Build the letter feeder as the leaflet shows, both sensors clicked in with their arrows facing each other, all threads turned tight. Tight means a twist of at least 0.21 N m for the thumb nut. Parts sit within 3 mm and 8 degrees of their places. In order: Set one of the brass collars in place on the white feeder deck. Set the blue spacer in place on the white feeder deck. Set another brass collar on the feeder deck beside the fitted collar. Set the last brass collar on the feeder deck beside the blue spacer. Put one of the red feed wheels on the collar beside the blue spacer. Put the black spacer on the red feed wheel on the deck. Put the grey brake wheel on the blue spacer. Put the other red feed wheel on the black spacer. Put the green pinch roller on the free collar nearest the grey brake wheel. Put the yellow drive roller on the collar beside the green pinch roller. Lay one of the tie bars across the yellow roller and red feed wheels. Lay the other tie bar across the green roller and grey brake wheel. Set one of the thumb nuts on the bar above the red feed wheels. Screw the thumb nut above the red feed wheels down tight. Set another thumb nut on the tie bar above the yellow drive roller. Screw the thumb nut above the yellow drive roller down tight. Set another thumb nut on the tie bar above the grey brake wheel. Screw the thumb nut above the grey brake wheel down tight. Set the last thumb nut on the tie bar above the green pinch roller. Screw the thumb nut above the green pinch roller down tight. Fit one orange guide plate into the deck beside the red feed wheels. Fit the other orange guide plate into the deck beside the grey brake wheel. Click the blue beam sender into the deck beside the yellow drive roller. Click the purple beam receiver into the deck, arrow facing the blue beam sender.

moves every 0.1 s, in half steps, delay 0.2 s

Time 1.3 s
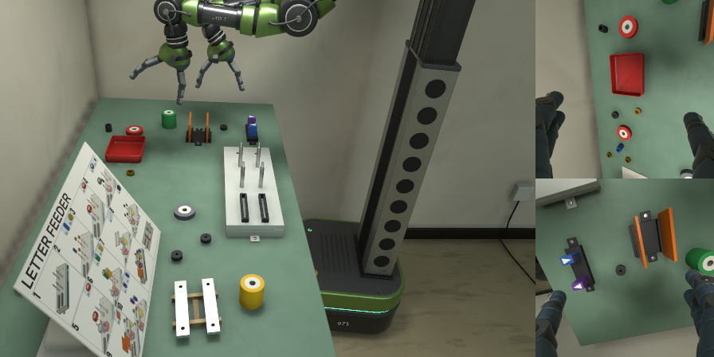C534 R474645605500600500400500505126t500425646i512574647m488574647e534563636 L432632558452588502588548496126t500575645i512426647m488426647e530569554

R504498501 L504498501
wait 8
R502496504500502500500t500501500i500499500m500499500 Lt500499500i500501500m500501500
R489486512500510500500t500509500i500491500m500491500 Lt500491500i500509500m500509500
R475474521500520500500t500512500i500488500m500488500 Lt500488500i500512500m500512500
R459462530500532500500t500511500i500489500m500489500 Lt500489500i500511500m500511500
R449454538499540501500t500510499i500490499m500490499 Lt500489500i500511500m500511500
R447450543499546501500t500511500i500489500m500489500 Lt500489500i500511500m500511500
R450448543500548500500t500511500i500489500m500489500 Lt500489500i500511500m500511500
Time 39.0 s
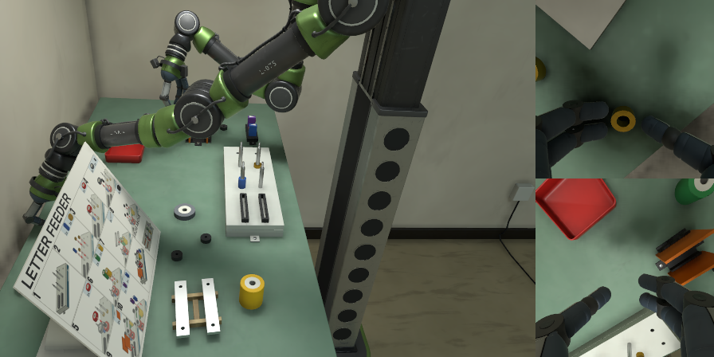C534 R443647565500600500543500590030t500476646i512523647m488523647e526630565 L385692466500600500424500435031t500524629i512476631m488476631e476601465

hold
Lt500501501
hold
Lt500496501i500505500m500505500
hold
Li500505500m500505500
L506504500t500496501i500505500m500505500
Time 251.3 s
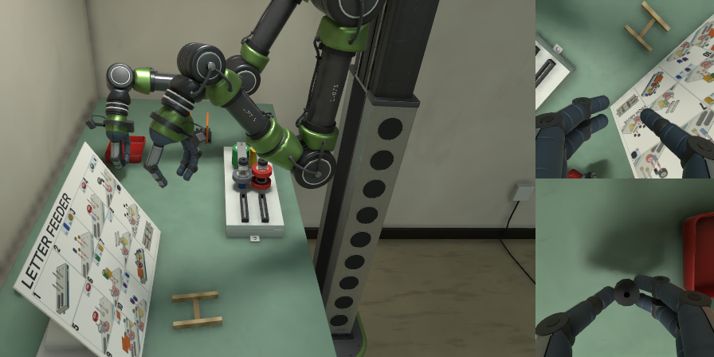C534 R416674523499600500494500600019t500482645i512518646m488518647e500623567 L465627437500600500431500427034t500526646i512475646m488475647e538630467

R628454523500480497500
R630456521500478497500
R630458521501478499500
R630460521501478499500
R630462521501478499500
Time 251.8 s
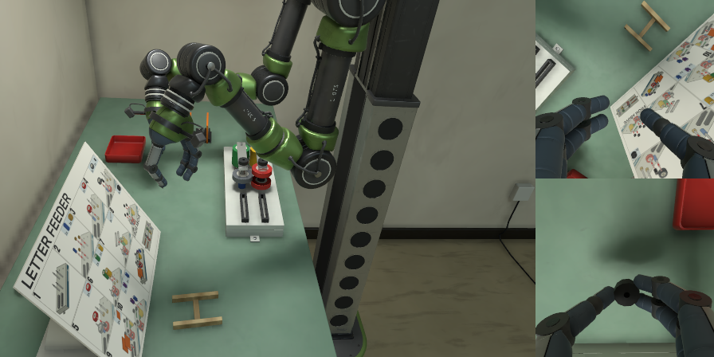C534 R443664527499600500479500598019t500482645i512518646m488517647e521629573 L465627437500600500431500427034t500526646i512475646m488475647e538630467

R631464520500478497500
R633466521500478497500
R633466521500478497500
R631468522500478497500
R630468521501478499500
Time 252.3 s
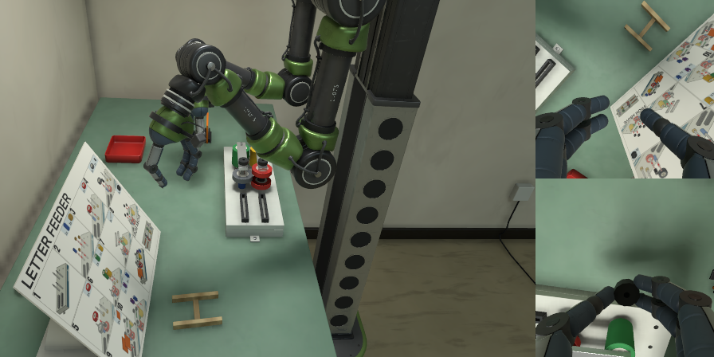C534 R467657531499600500465500594019t500482645i512518646m488517647e537630579 L465627437500600500431500427034t500526646i512475646m488475647e538630467

R620474520501480499500
R593492514501484499500
R560512511500490497500
R530516506
R511512502499498499500
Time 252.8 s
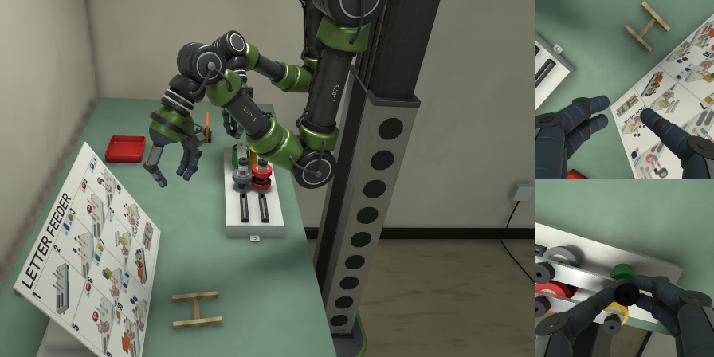C534 R495651535499600501451499587019t500482645i512518646m488517647e557626591 L465627437500600500431500427034t500526646i512475646m488475647e538630467

hold
hold
hold
R504498501503500503500
R504498501506500505500
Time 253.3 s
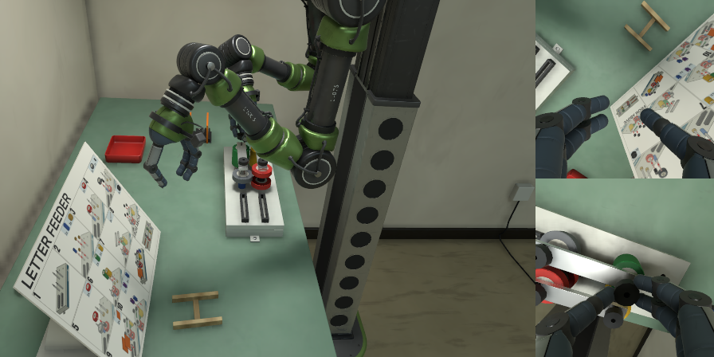C534 R497653536500600500449500586019t500482645i512518646m488517647e558626592 L465627437500600500431500427034t500526646i512475646m488475647e538630467

R503502500
R503506500
R503512500
R501516501
R501518501
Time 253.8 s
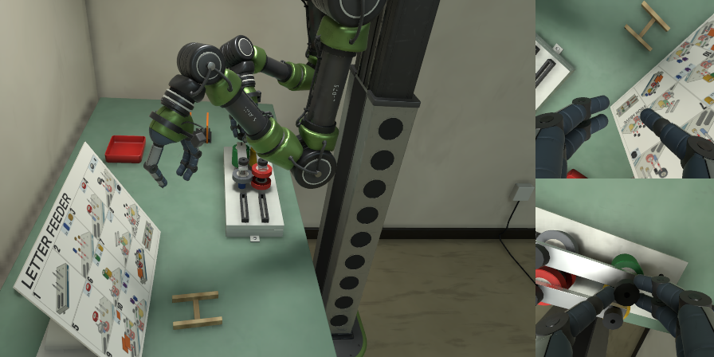C534 R497654536498600503449497586019t500482645i512518646m488517647e558626593 L465627437500600500431500427034t500526646i512475646m488475647e538630467

R501518501500502500500
R501514499500514500500
R501506499500528500500
R501502499500538500500
R501502499501542501500
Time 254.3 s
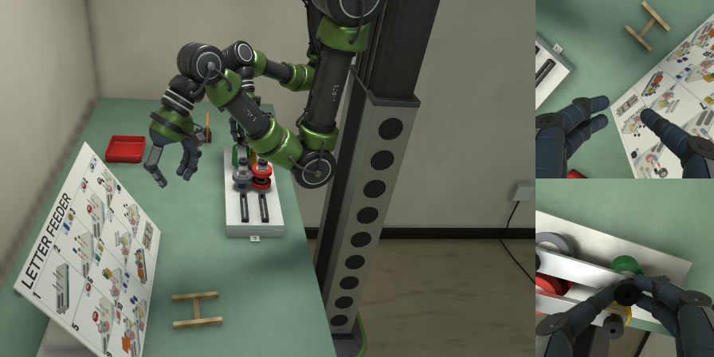C534 R497658536498600503456497590019t500482645i512518646m488518647e560625595 L465627437500600500431500427034t500526646i512475646m488475647e538630467

R501500499501544501500
R501500499499544501500
R500500500499544501500
R500500500499542501500
R501500499499530501500
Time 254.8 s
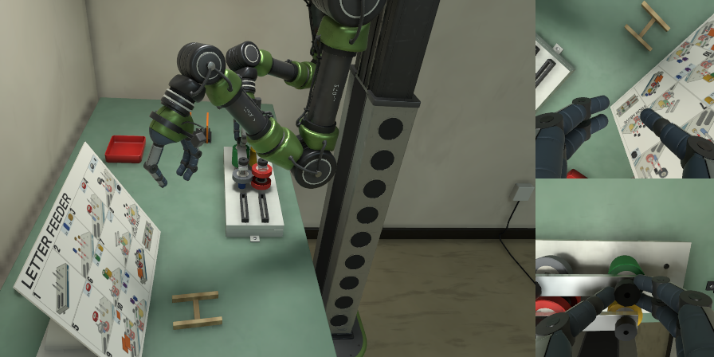C534 R497658536499600504486496599019t500483645i512518646m488518647e563623599 L465627437500600500431500427034t500526646i512475646m488475647e538630467

hold
R501500499500506500500
hold
hold
hold
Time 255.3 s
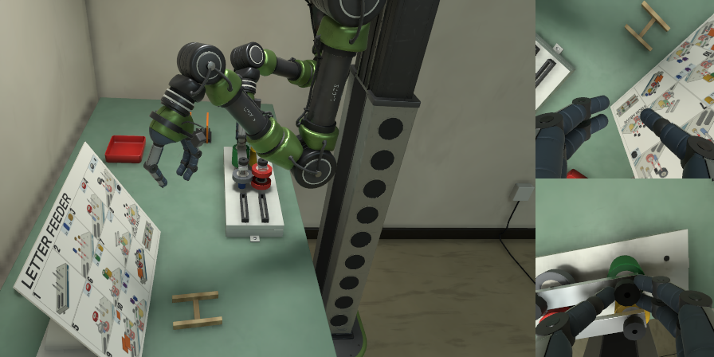C534 R497658536499600504499496600019t500483645i512518646m488518647e564622601 L465627437500600500431500427034t500526646i512475646m488475647e538630467

Rt500504499i500495499m500495499
R503498500t500499500i500499500m500499500
Rt500498500i500501500m500501500
R503498500t500497500i500503500m500503500
R503496503t500497500i500504500m500504500
R504496504500498500500t500492500i500508499m500509499
R506496508500492500500t500484500i500516499m500515499
R506500511500486500500t500484500i500515500m500515499
R508502512500482500500t500488500m500511500
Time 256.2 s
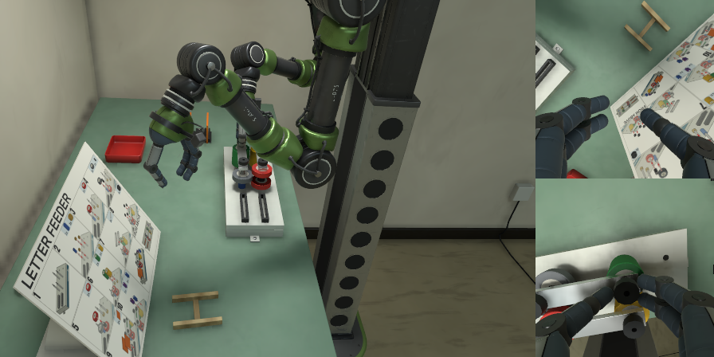C534 R497657536499600504499496600032t500476645i512525646m488525647e565622601 L465627437500600500431500427034t500526646i512475646m488475647e538630467

R508504512500478500500
R508504515500478500500
R505504515500478500500
R504506517496478499500
R501506517493480496500
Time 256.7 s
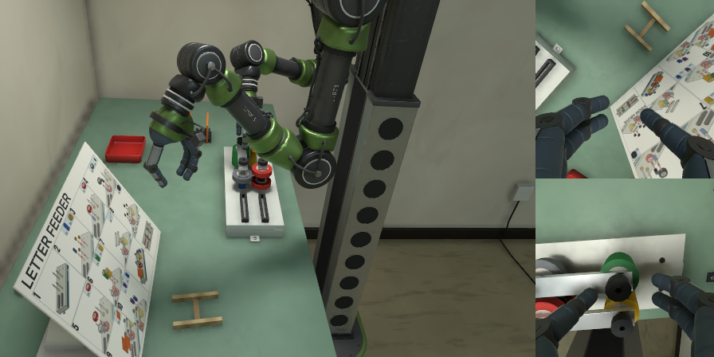C534 R498658539499600504484496599059t500461645i512538647m488538647e567622599 L465627437500600500431500427034t500526646i512475646m488475647e538630467

R490504520494486497500
R477502519
R464500516
R457500512
R457500517t500506500
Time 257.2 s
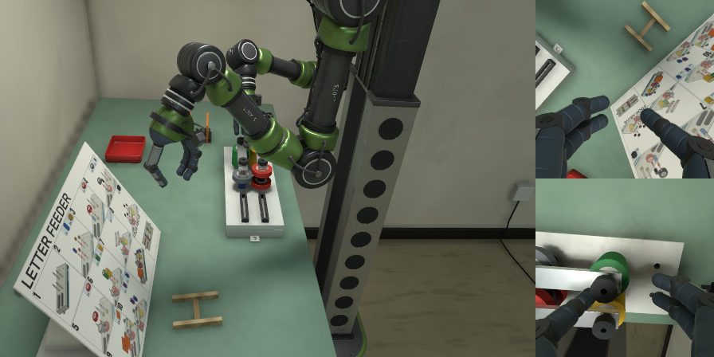C534 R497658542500600500474500596062t500459645i512538647m488538647e569622594 L465627437500600500431500427034t500526646i512475646m488475647e538630467

R466500531t500510500
R488500540t500512500
R509500546t500514500
R533500538t500514500
R545498525t500505500
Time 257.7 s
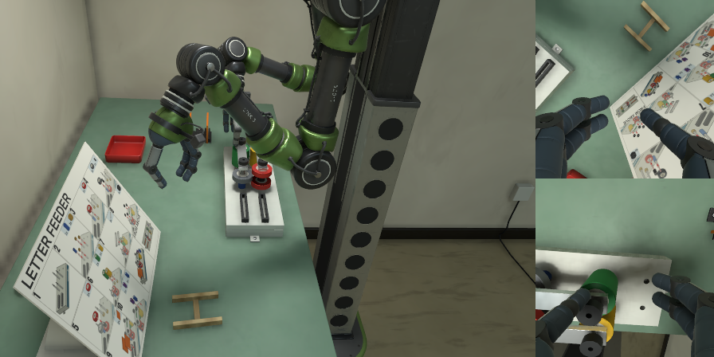C534 R489658547500600500474500597064t500457646i512538647m488538647e566624586 L464628437500600500431500427034t500526646i512475646m488475647e538630467

R545500504
R539500487t500496500
R527500470t500495500
R512500463t500494500
R493500461t500491500
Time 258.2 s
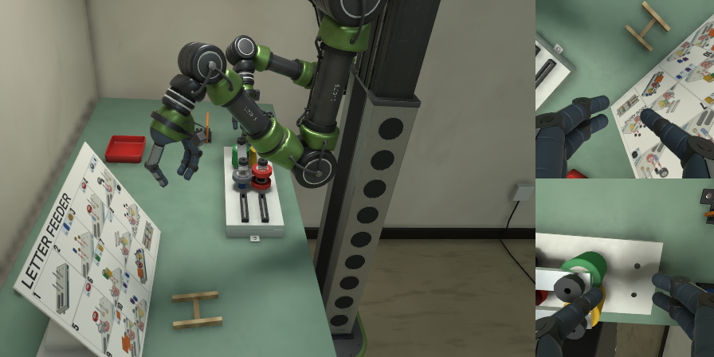C534 R498658550500600500474500596053t500468645i512538647m488538647e574620590 L465627437500600500431500427034t500526646i512475646m488475647e538630467

R473498464t500491500
R455498475t500491500
R444498490
R451500512t500503500
R465500530t500507501
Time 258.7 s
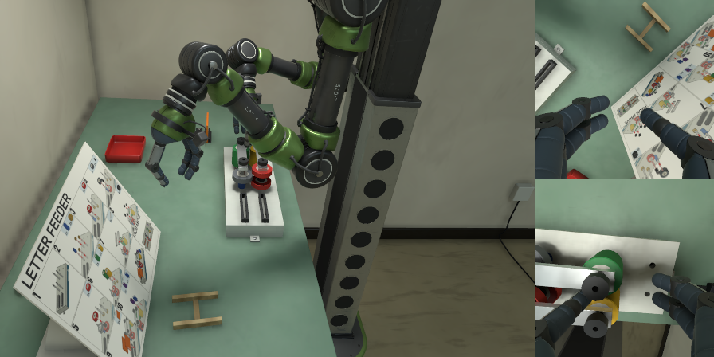C534 R495658543500600500472500596068t500453645i512538647m488538647e566623591 L465627437499600500431500427034t500526646i512475646m488475647e538630467

R489500542t500509501
R509500543t500511501
R531500537t500512500
R548500528t500510499
R557500509
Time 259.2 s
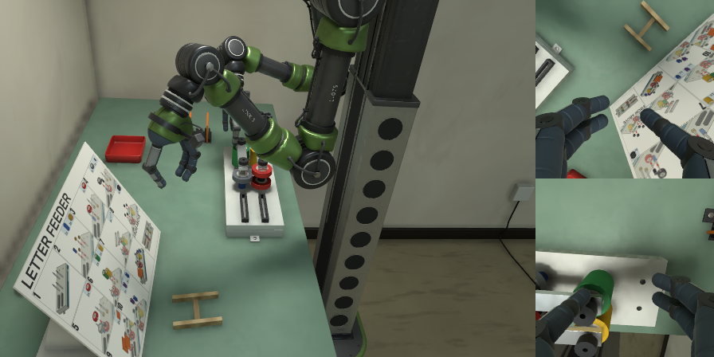C534 R489658548499600500475500597063t500457646i512538647m488538647e568623586 L464628437500600500431500427034t500526646i512475646m488475647e538630467

R548500489
R531500472t500497500
R510500463t500496501
R490500461t500494501
R473500467t500493501
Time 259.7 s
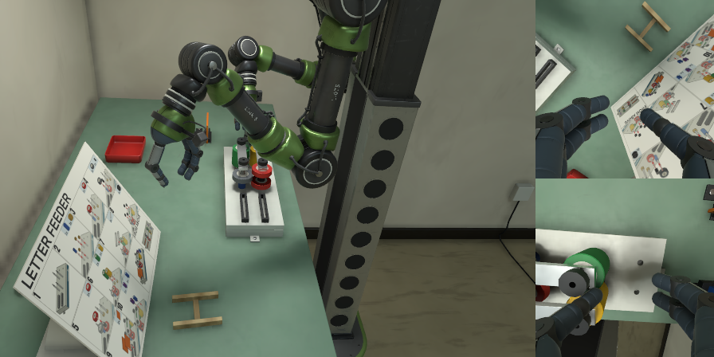C534 R499658548500600500474500596054t500467645i512538647m488538647e574620592 L465627437499600500431500427034t500526646i512475646m488475647e538630467

R455498478t500492501
R444500493t500497500
R451500512t500504500
R465500530t500508500
R489500542t500510499
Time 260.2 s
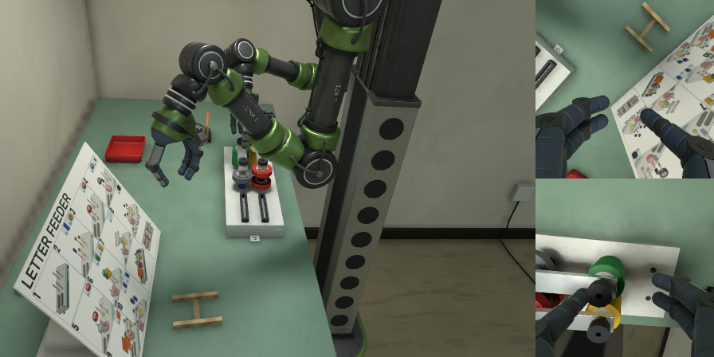C534 R493658543500600500472500596068t500452646i512538647m488538647e565624590 L465627437499600500431500427034t500526646i512475646m488475647e538630467

R509500546t500511499
R531500540t500512499
R548500528t500510499
R556500507
R548500489
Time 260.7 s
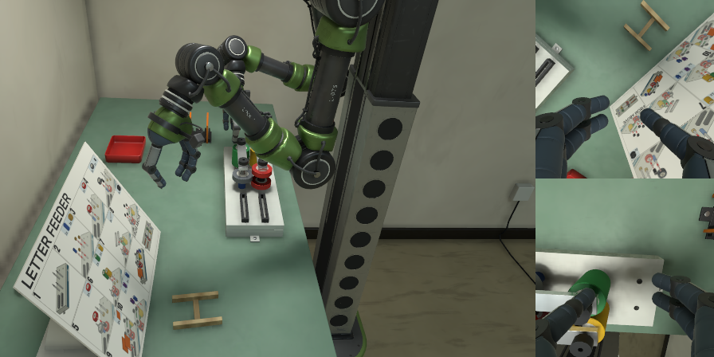C534 R490658549499600500475500597059t500462645i512538647m488538647e568623586 L464628437500600500431500427034t500526646i512475646m488475647e538630467

R530500473t500497501
R511500464t500495501
R490500464t500494501
R474500466t500492501
R459498476t500492501
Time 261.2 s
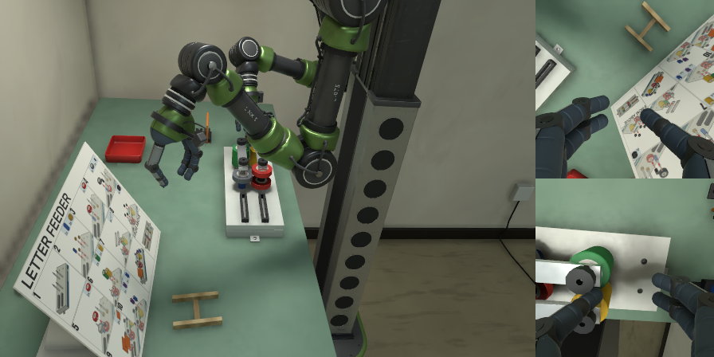C534 R499658547500600501473499596054t500467645i512538647m488538647e572621593 L465627437500600500431500427034t500526646i512475646m488475647e538630467

R453498487t500496500
R463500499t500503500
Rt500506500
Rt500507500
Rt500508500
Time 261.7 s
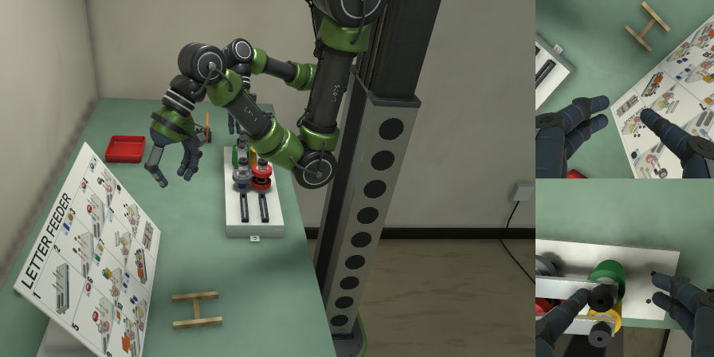C534 R492658542500600500473500596067t500454646i512538647m488538647e565624590 L465628437500600500431500427034t500526646i512475646m488475647e538630467

Rt500509500
R502500504t500510499
R499500507t500511499
R494500516t500511499
R487500529t500511499
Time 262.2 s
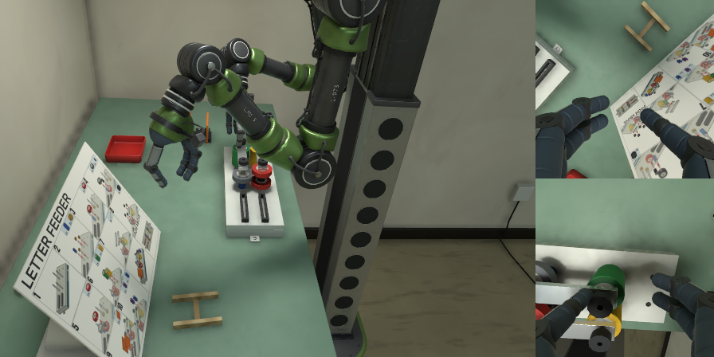C534 R492658542500600500474500596065t500456646i512538647m488538647e565624590 L465627437500600500431500427034t500526646i512475646m488475647e538630467

R489500542t500512499
R496494545t500513499
R504474531t500512499
R511458502t500505499
R537464466t500496500
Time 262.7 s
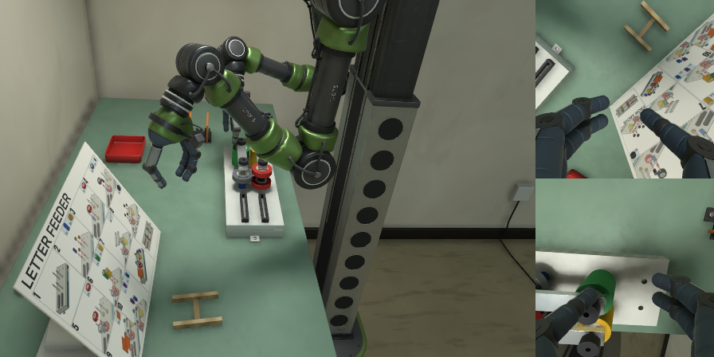C534 R489658548500600500474500597055t500466645i512538647m488538647e566624586 L464628437500600500431500427034t500526646i512475646m488475647e538630467

R560488444t500493501
R556520456t500493501
R533540482
R502534507t500498500
R478518515
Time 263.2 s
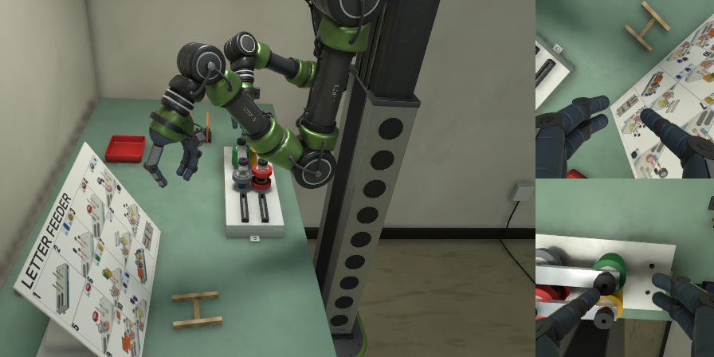C534 R497654542500600501473499596058t500463645i512538647m488538647e567623594 L465627437500600500431500427034t500526646i512475646m488475647e538630467

R467506513
R462502509
R462500514t500506500
R469500525t500509500
R481500539t500511500
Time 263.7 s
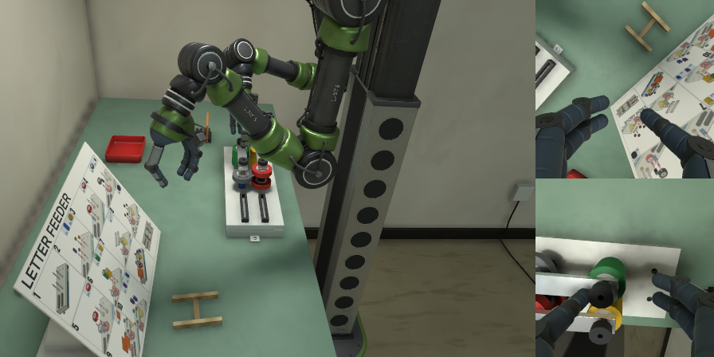C534 R494658542500600500473500596067t500454645i512538647m488538647e567623591 L465627437500600500431500427034t500526646i512475646m488475647e538630467

R492496544t500513500
R503474530t500514499
R514458502t500510499
R540464466t500502500
R561488445t500496500
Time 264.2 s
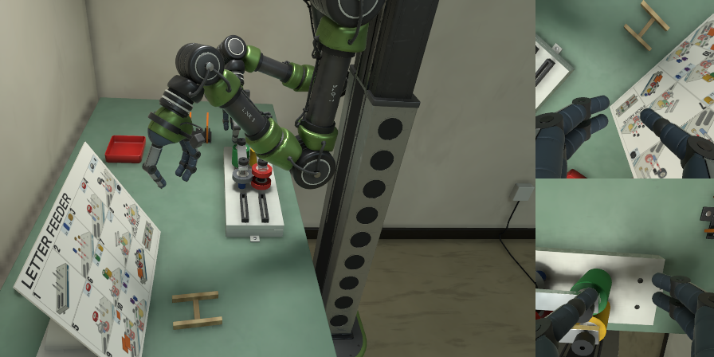C534 R490656548500600500474500597056t500465645i512538647m488538647e565624586 L464627437500600500431500427034t500526646i512475646m488475647e538630467

R556520456t500495501
R533538482
R500534506t500498500
R478518515t500499500
R467506513
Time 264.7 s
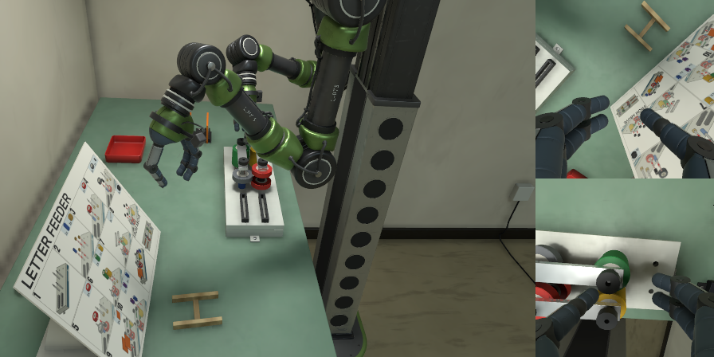C534 R498656541500600501473499596059t500462646i512538647m488538647e568622595 L465627437500600500431500427034t500526646i512475646m488475647e538630467

R462502509
R462500514t500506500
R469500525t500509500
R481500539t500511499
R492496544t500514499
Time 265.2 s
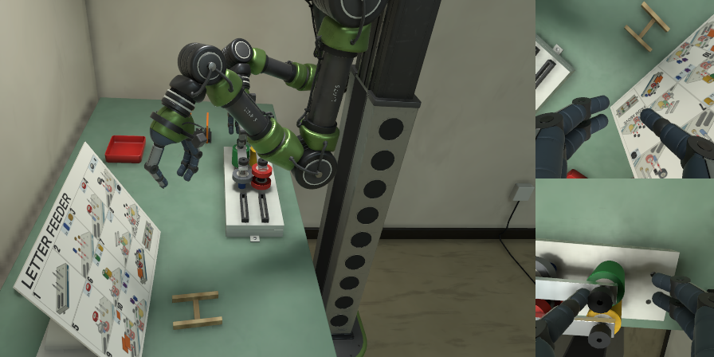C534 R492658543500600500473500596068t500453646i512538647m488538647e565624589 L465628437500600500431500427034t500526646i512475646m488475647e538630467

R501474528t500515499
R514458502
R540464466t500501500
R561488445t500496501
R556520456t500494501
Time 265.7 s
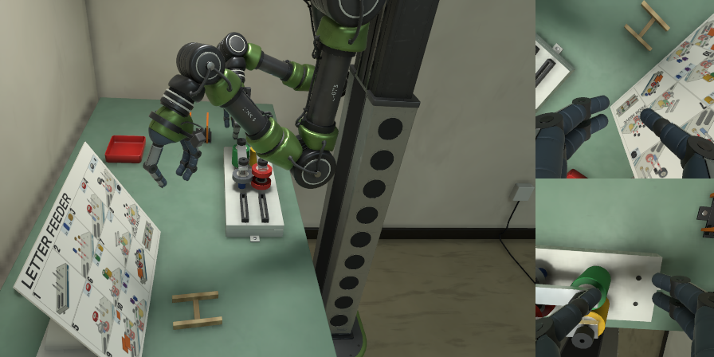C534 R490654548500600500474500597054t500467645i512538647m488538647e565624588 L465627437500600500431500427034t500526646i512475646m488475647e538630467

R533538482
R500534506
R478518515
R467504513
R465500506
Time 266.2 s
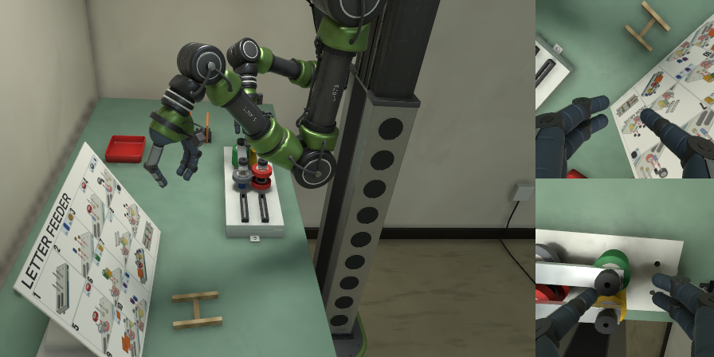C534 R497658542500600500474499596061t500460646i512538647m488538647e569622594 L465627437500600500431500427034t500526646i512475646m488475647e538630467

R472500504t500507499
Rt500509499
Rt500510499
Rt500511499
Rt500511499
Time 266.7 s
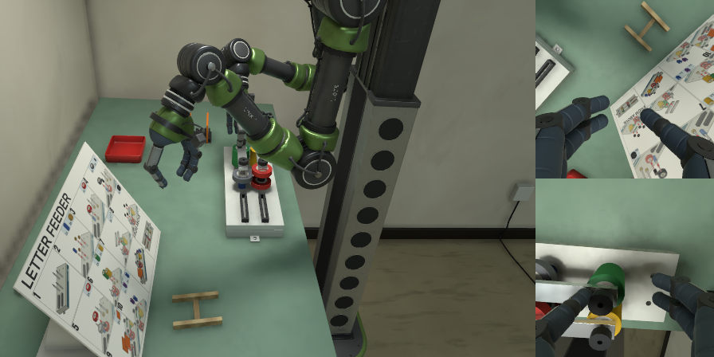C534 R492658542500600500473500596065t500455645i512538647m488538647e565624590 L465628437500600500431500427034t500526646i512475646m488475647e538630467

Rt500512499
R500500508t500512499
R492500517t500513499
R487500529t500514499
R492500541
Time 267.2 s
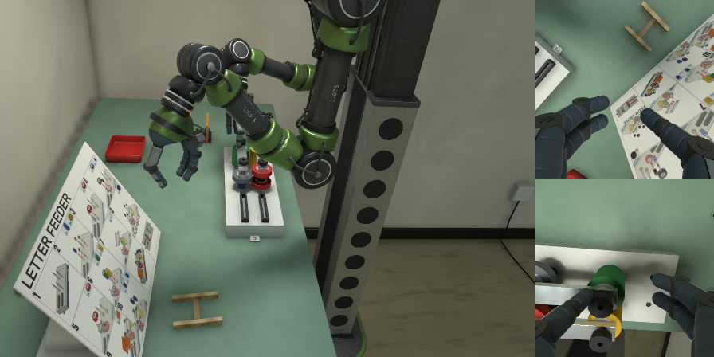C534 R491658542500600500474500597064t500457645i512538647m488538647e565624590 L465628437500600500431500427034t500526646i512475646m488475647e538630467

R498494544t500514499
R505472527t500509499
R513456495t500498500
R539466460t500492501
R560490444t500491501
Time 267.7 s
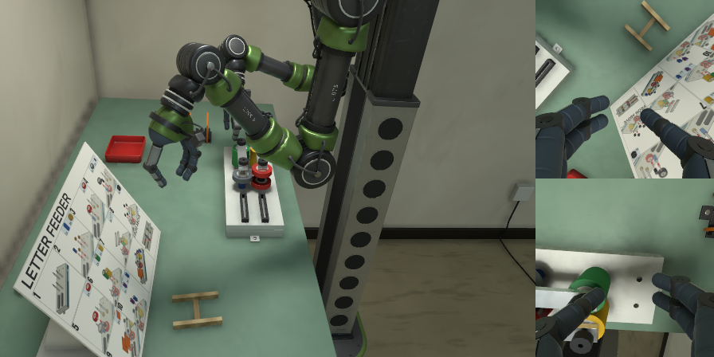C534 R490657549500600500474500597050t500471644i512538647m488538647e566624586 L465627437500600500431500427034t500526646i512475646m488475647e538630467

R555522458t500493501
R530538484
R499534507
R478518515
R465504511
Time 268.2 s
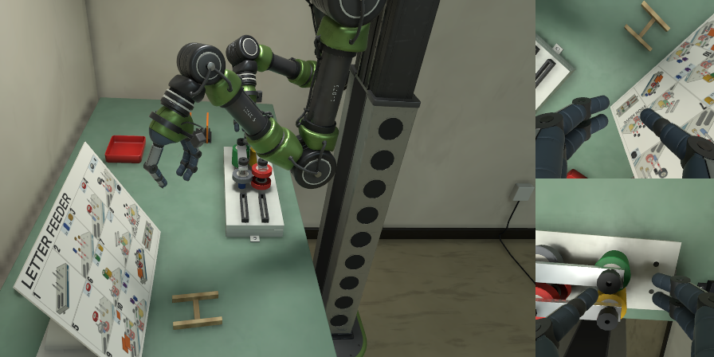C534 R498657541500600501473499596060t500461646i512538647m488538647e569622595 L465627437500600500431500427034t500526646i512475646m488475647e538630467

R465500506
R472500504t500507500
Rt500509499
Rt500510499
Rt500510499
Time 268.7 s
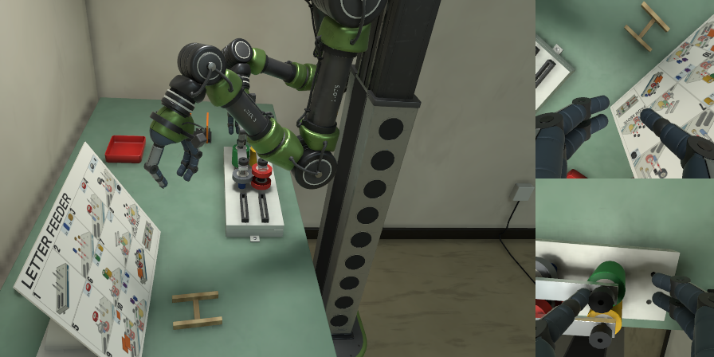C534 R493658542500600500473500596066t500454646i512538647m488538647e566624591 L465627437500600500431500427034t500526646i512475646m488475647e538630467

Rt500511499
Rt500505500i500498500m500498500
R504498498t500501500i500490500m500490500
R508496488t500500501i500488500m500488500
R512496481500490500500t500501500i500496500m500496500
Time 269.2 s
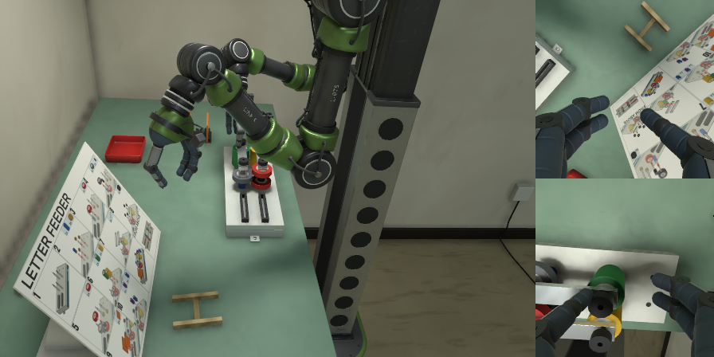C534 R492658542500600500474500596064t500456645i512538647m488538647e565624590 L465628437500600500431500427034t500526646i512475646m488475647e538630467

R512496478500478500500t500505500i500502500m500502500
R515496478500468500500t500512499i500497499m500497499
R515498481500462500500t500501500i500499500m500499500
R518500484499460499500t500506500i500495500m500495500
R521502486499462499500t500510500i500496500m500496500
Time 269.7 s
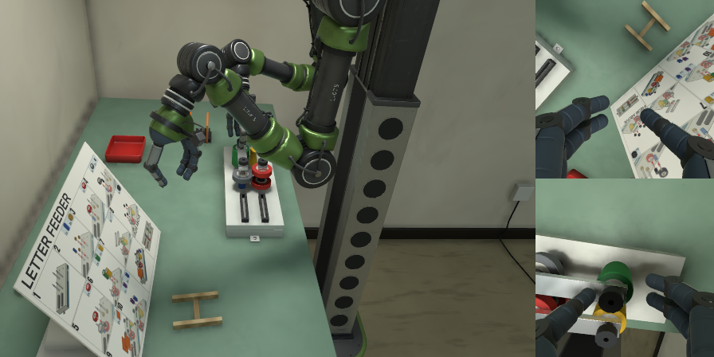C534 R494658538500600500461499592049t500463645i512530646m488529646e561625592 L465627437500600500431500427034t500526646i512475646m488475647e538630467

R517502491499470499500t500506499i500498499m500498499
R510504495t500501500i500499500m500499500
Rt500504500i500499500m500499500
R503502500t500505500i500498500m500497500
Rt500501500i500500501m500500501
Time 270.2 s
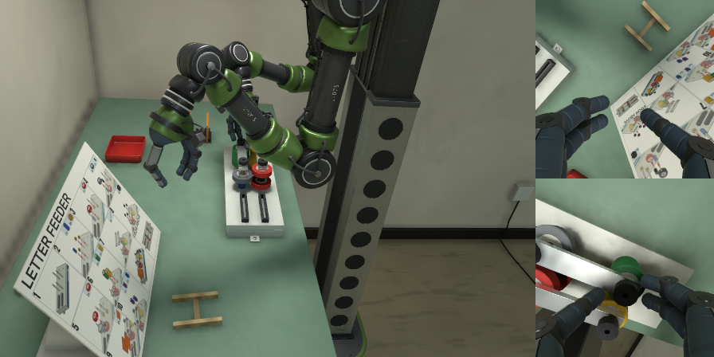C534 R497658536500600500442500582040t500469645i512526646m488526646e558626592 L465627437500600500431500427034t500526646i512475646m488475647e538630467

Rt500501500i500499500m500499500
Rt500505499i500496499m500496499
Rt500501500i500499500m500499500
Rt500506499i500495499m500495499
Rt500516495i500487497m500487497
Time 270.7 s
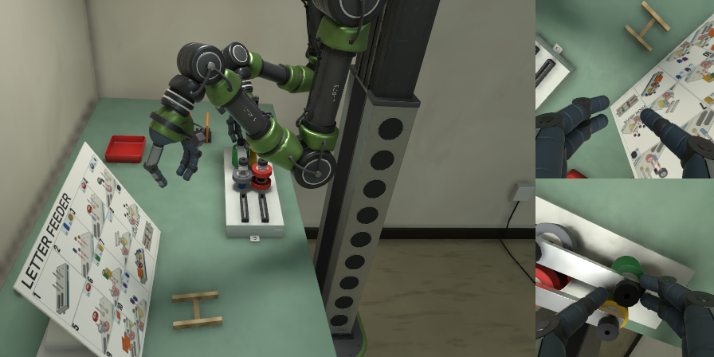C534 R497659536500600500442500581032t500474645i512523646m488523646e558626592 L465627437500600500431500427034t500526646i512475646m488475647e538630467

Rt500504500i500496500m500496500
Rt500502501i500497501m500501501
Rt500507498i500495498m500494498
Rt500520491i500485494m500484494
Rt500529484i500477489m500476489
Rt500527485i500478490m500477490
R501498501500508500500t500527486i500477491m500476490
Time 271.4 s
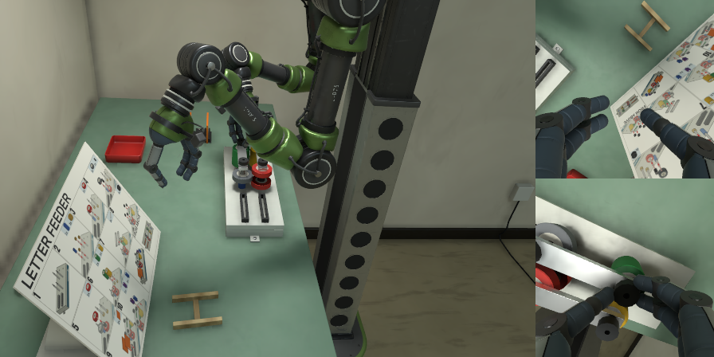C534 R497659536500600500442500581018t500482644i512517645m488518645e558626592 L465627437500600500431500427034t500526646i512475646m488475647e538630467

R501498501500532500500
R500498500500558500500
R500498500499574501500
R500498500499580501500
R500498500499582501500
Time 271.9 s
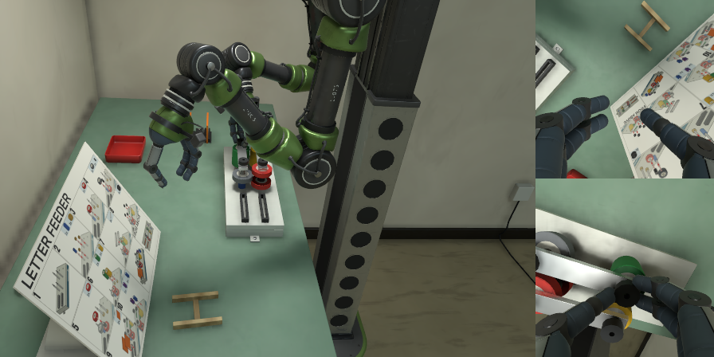C534 R497659536500600500461500592017t500483643i512517645m488517645e562624595 L465627437500600500431500427034t500526646i512475646m488475647e538630467

R500498500499582501500
R501498501499582501500
R501498501499582501500
R501498501499582501500
R500498500499574501500
